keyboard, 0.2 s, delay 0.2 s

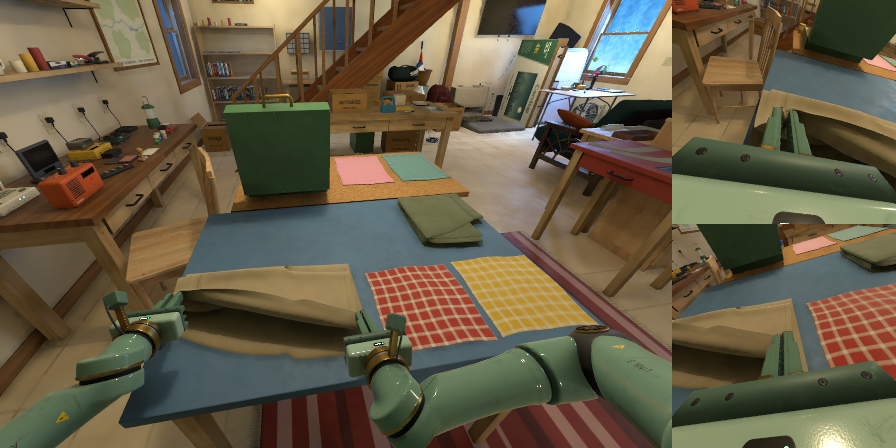R 55 475 341, -17 32 93, 98 1 18, 4. L -367 473 390, -15 32 94, 99 0 16, 10. Base. Head -20 34. Camera 1332, 0 57 82, 100 0 0

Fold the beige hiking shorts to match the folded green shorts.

R> a1 x4 L> x5
